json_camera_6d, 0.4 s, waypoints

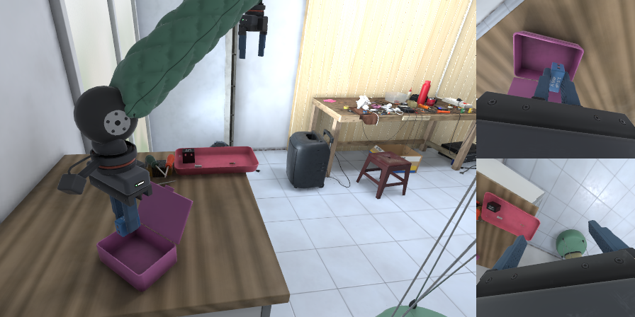R 50 -372 951, -4 89 45, 59 -35 73, 110. L -209 119 505, -4 89 45, -83 -28 48, 19. Camera 434, 4 -89 -45
{"right": {"position": [0.050, -0.372, 0.951], "rotation": [-0.809, -0.295, 0.508, 0.586, -0.349, 0.731], "gripper": 0.110}, "left": {"position": [-0.209, 0.119, 0.505], "rotation": [-0.554, 0.357, -0.753, -0.832, -0.283, 0.478], "gripper": 0.019}}

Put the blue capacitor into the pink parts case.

{"right": {"position": [0.049, -0.372, 0.950], "rotation": [-0.809, -0.295, 0.508, 0.586, -0.349, 0.731], "gripper": 0.110}, "left": {"position": [-0.209, 0.123, 0.506], "rotation": [-0.552, 0.356, -0.754, -0.833, -0.281, 0.477], "gripper": 0.000}}
